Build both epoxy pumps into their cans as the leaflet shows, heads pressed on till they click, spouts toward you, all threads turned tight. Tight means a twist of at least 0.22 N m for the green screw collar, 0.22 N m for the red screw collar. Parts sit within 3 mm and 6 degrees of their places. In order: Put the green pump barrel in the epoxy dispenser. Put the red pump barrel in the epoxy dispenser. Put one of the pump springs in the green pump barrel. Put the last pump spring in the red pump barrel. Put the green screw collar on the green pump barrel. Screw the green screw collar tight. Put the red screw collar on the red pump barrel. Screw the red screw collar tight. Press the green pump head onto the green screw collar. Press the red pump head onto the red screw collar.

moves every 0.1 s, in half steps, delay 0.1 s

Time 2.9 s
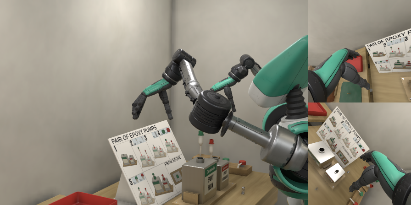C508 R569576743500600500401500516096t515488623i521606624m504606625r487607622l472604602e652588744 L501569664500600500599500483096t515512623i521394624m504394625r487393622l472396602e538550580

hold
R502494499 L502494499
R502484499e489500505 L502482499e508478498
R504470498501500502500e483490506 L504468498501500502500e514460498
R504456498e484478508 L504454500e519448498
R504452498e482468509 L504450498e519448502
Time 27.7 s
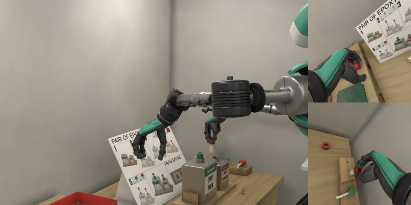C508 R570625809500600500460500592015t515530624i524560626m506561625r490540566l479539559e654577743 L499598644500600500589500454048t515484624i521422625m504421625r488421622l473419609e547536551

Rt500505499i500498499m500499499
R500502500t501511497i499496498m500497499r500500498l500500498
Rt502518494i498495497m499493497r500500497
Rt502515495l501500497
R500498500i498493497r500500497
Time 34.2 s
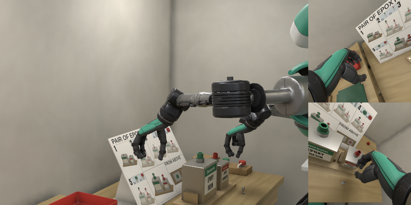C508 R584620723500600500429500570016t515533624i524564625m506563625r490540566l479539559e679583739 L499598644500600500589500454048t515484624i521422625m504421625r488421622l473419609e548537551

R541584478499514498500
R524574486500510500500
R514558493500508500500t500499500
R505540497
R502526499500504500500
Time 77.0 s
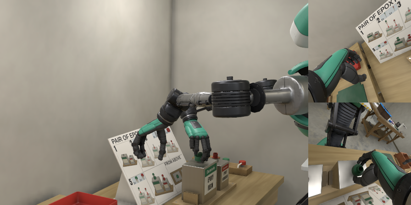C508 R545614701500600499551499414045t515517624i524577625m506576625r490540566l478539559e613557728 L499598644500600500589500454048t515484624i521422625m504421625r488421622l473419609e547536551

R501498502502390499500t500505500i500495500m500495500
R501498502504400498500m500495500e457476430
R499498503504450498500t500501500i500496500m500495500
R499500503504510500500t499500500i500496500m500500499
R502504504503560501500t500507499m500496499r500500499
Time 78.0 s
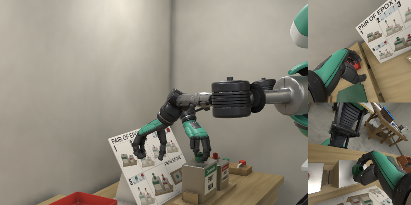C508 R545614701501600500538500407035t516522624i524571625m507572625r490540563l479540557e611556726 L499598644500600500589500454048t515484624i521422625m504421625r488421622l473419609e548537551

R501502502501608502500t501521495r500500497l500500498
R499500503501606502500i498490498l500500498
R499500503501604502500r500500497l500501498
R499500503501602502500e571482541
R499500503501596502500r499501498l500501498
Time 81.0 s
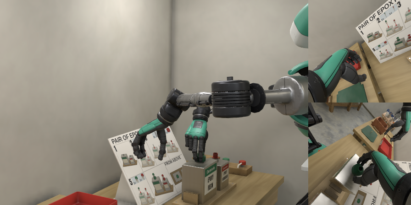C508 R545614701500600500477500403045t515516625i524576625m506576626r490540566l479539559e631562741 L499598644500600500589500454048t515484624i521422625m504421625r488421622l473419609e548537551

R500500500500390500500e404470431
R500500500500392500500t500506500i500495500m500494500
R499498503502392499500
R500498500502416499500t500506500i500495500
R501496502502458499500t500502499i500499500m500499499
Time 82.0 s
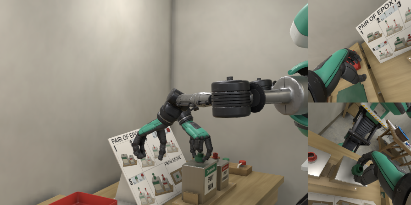C508 R545614700501600499575499434035t514522624i524572625m506572625r490540563l479539557e605555717 L499598644500600500589500454048t515484624i521422625m504421625r488421622l473419609e548537551

R501502502500548500500l501500498e531506541
R501502502500576500500t503521495r500500497l500500498
R501502502501594502500r500500497l500500498
R501502502501598502500e584520577
R501502502500600500500t504522494r500501498l500501498
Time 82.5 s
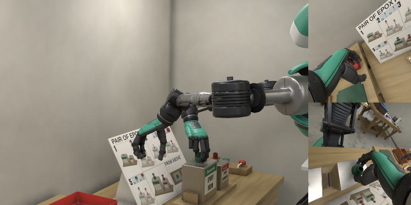C508 R545614701500600500524500403035t514522624i524572626m506572625r491540559l479540554e615558729 L499598644500600500589500454048t515484624i521422625m504421625r488421622l473419609e548537551

R501504502500600500500
R501502502501600502500e582502551
R501502502501600502500r499501499l500501499
R502502499501590502500
R502502499501576502500
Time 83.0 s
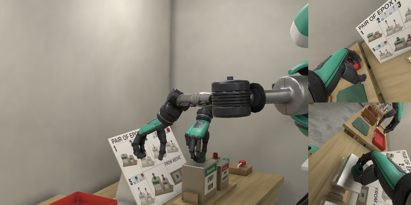C508 R545614701501600500439501421035t515522624i524572626m506572625r490541557l479541552e636560744 L499598644500600500589500454048t515484624i521422625m504421625r488421622l473419609e548537551

R500502500501564502500r500501499l500501499
R498500501500560500500
R500500500500498500500t508522494r500501499
hold
Rt511522494r500501500
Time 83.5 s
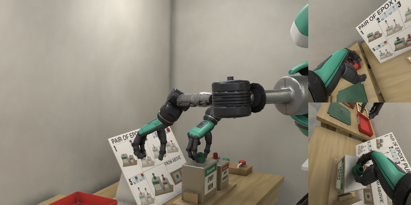C508 R545614701500600500418500443035t512522624i525571626m506572625r490542556l478542551e642558748 L499598643500600500589500454048t515484624i521422625m504421625r488421622l473419609e548537551

hold
hold
R500500500500510500500
R500500500500518500500
R502500499500522500500
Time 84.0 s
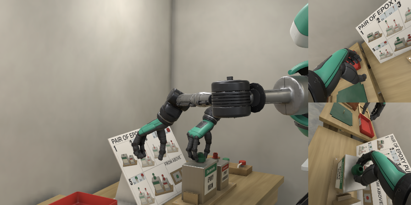C508 R545614701500600500416500445035t513521624i525571626m506572625r490543556l478542551e642558748 L499598644500600500589500454048t515484624i521422625m504421625r488421622l473419609e547537551

R500500500500520500500
R500500500500514500500
Rt511523494i497490497m499488496
hold
hold
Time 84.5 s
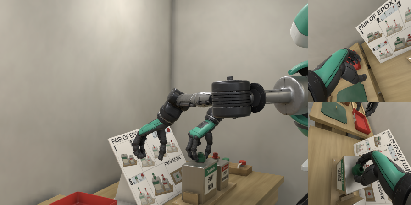C508 R546614700500600499411500455035t513522624i524570625m506572625r490543556l478542551e643558748 L499598643500600500589500454048t515484624i521422625m504421625r488421622l473419609e548537551

R499500503502506499500t505512498i499495499m500494498
R499500503502510499500t499500500i501500500m501500500
R499500503500504500500t499499500i501501500m500501500
R499498503500496500500t499499500i500502500m500502500
R499488503t500498500i500502500m499502500
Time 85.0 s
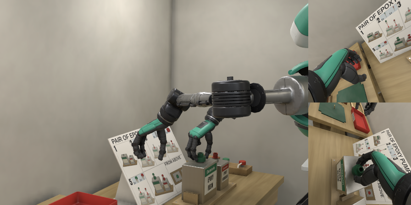C508 R545614700500600500410500456038t513520624i525572625m507574626r490543556l478542551e643558748 L499598643500600500589500454048t515484624i521422625m504421625r488421622l473419609e548537551

R498474501t500498500i499503500m500502500
R500458500t501494500i499507500m500505500r500499502l500498503
R501450502t501496500i499506500m500504500r500498506l500499503
R503460516500506500500t502497500r500499505l501498506
R506476535500514500500t501502500i500499500m500498500r500499503l500500504
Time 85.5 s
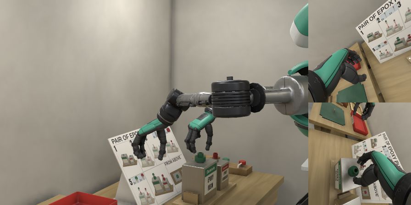C508 R545605701500600500410500456049t514515624i524579625m506579626r490541560l478541553e643556749 L499598644500600500589500454048t515484624i521422625m504421625r488421622l473419609e547537551

R511490559499522498500t501502500m500498500r500500502l500500503
R514498580499530498500r500500502l500500502
R516504594500534500500r500500502e544488512
R516508599501534502500r500500502e541488511
R515510601502536499500r500500502l500500501
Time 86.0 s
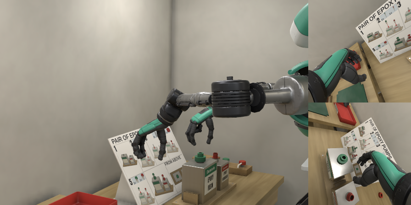C508 R548604721500600500402500479046t515516624i524577625m506577626r490541563l478540558e651553752 L499598644500600500589500454048t515484624i521422625m504421625r488421622l473419609e548536551

R513516600502536499500
R508516600500536500500
R504520600500536500500r500499501l501499501
R501524599502536499500
R496528597503536501500
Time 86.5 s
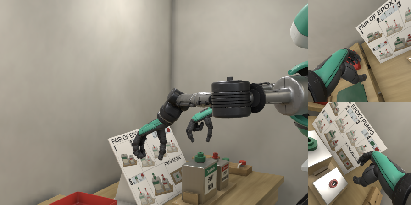C508 R550608748501600499401501513046t515516624i524577625m506577626r490541565l478539559e658553753 L499598644500600500589500454048t515484624i521422625m504421625r488421622l473419609e547537551

R488534595503536501500
R482538591502536499500e465508492
R473548582502536499500
R467554574503534501500
R468560553503530501500
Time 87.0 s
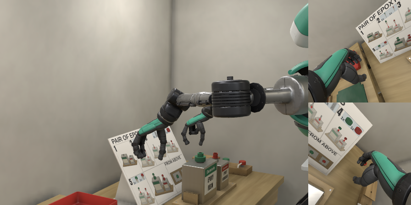C508 R544619772501600500410501544046t515516624i524577625m506577626r490540566l479539560e651555751 L499598644500600500589500454048t515484624i521422625m504421625r488421622l473419609e548536551

R473556535503526501500
R482542518503518501500
R490528507501510502500
R496514502501506502500
hold
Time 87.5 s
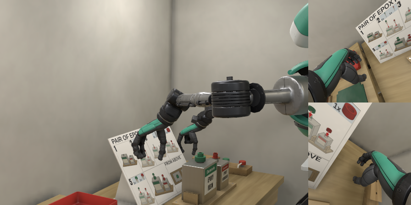C508 R539631779500600499420501560046t515516624i524577625m506577626r490540566l479539560e640561746 L499598644500600500589500454048t515484624i521422625m504421625r488421622l473419609e547537551

hold
hold
hold
B502499500
B508495500
B515490500
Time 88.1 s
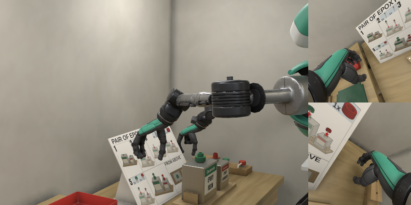C508 R539630779500600500420500560046t515516624i524577625m506577626r490540566l479539560e639562746 L499598644500600500589500454048t515484624i521422625m504421625r488421622l473419609e547537551

B523485500
B529481500
R498506505 B533478501
B535477501
B534478500
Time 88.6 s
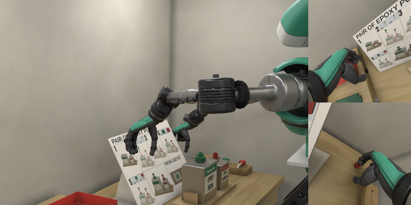C508 R531631795500600500420500560046t515516624i524577625m506577626r490540566l479539560e632562759 L491598659500600500589500454048t515484624i521422625m504421625r488421622l473419609e541537565

B531480500
B525483500
B519487500
B511493500
hold
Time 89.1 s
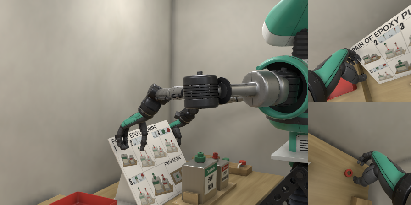C508 R523631810500600500420500560046t515516624i524577625m506577626r490540566l479539560e624562775 L483598675501600500589499454048t515484624i521422625m504421625r488421622l473419609e532537581

hold
R502506495 B500500500
R502526499
R500550504
R498558505
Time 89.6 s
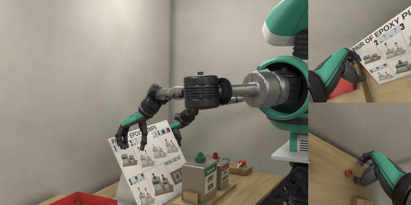C508 R523634809500600500420500560046t515516624i524577625m506577626r490540566l479539560e623563776 L484598674500600500589500454048t515484624i521422625m504421625r488421622l473419609e532536582

R498546501
R501528497503498501500
R501516497
R500510500
R501506502
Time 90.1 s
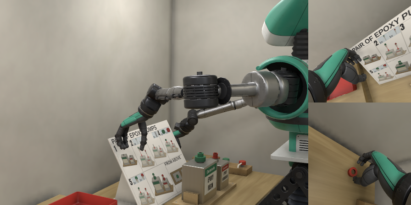C508 R523644810500600501420499559046t515516624i524577625m506577626r490540566l479539560e620567772 L483598674500600500589500454048t515484624i521422625m504421625r488421622l473419609e532537582

R501504502
hold
hold
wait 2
R500508500
R500520500
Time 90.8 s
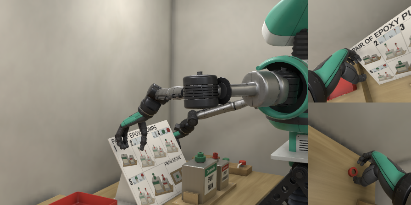C508 R523645810500600501420499559046t515516624i524577625m506577626r490540566l479539560e619568772 L483598674500600500589500454048t515484624i521422625m504421625r488421622l473419609e532537582

R502532499498500501500
R501538497t500503500i500497500m500497500
R500534500t500505500i500495500m500495500
R500524500500500500500m500494500
R500512500t500504500i500495500m500494500
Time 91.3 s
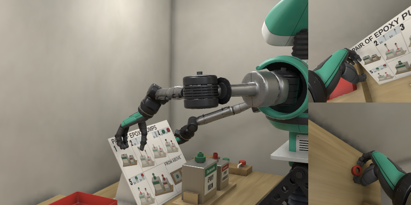C508 R523653810500600500420500559041t515519624i524575625m506575626r490540566l479539560e616571768 L483598674500600500589500454048t515484624i521422625m504421625r488421622l473419609e532537582

R500504500t500504500i500495500m500494500
Rt500499500i500495500m500499500
Ri500495500
Rt500504500i499499500m500497499
Rt501514498i499497499m500493498r500500498l500500498
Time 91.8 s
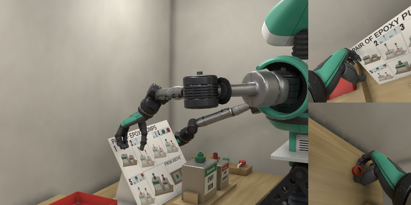C508 R523654810500600500420500559035t515519624i524568625m506570626r490540566l479539560e615572767 L483598674500600500589500454048t515484624i521422625m504421625r488421622l473419609e532537582

Rt501515497i499496499m500493498r500500497
Rt501512498l501500497
R500498500t501514497i499494499m499492498r500500497
R500488500t501515496i499493498m499491497r500500497l501501497
R501474502500498500500t501516496
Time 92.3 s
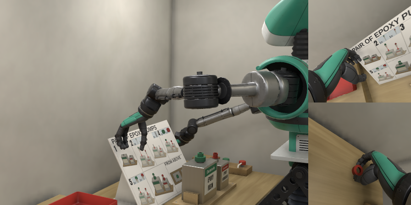C508 R523654810500600500420500559032t515522624i524569625m506569626r490540563l479539557e615572767 L483598674500600500589500454048t515484624i521422625m504421625r488421622l473419609e532537582

R507458510500490500500m500491497r500500497l500500498
R514448520499478498500i499493498l500500498
R524444540499470498500t501517496i499492498r500501497l500500498
R530446554498466501500t501519495m500490496l500501498
R535454559498466501500t501520495i499491498m500489496l500501498
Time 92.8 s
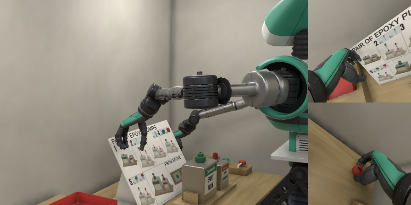C508 R526644814500600500412500548031t515522624i524568625m506569625r491540559l479540553e621568773 L483598674500600500589500454048t515484624i521422625m504421625r488421622l473419609e532537582

R534466557500470500500t501521495r499501499
R524478542500478500500i499490498r499501499l500501499
R516488523500486500500
R507494510r500501499
R502496504502498499500
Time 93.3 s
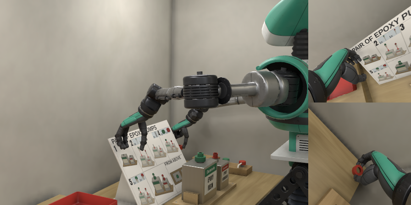C508 R532636827499600499404500526031t515523624i524568625m506569625r490542557l478541551e621565774 L483598674500600500589500454048t515484624i521422625m504421625r488421622l473419609e532537582

R500498500
hold
hold
B498505500
B494514500
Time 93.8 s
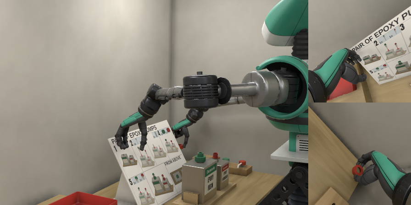C508 R533635827500600500403500525031t515523624i524568625m506569625r490542556l478541551e620565774 L483598674500600500589500454048t515484624i521422625m504421625r488421622l473419609e532537582

B490524500
R500492491 B487532500
B484538500
B483542500
B482544500
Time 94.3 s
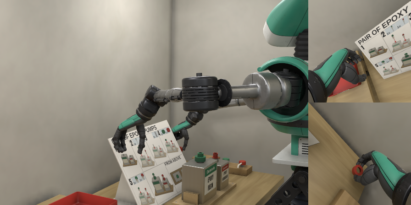C508 R531635813500600500403500525031t515523624i524568625m506569625r490542556l478541551e619565760 L482598660500600500589500454048t515484624i521422625m504421625r488421622l473419609e530536568

B483543500
B484539500
B486533500
B489525500
B493516501
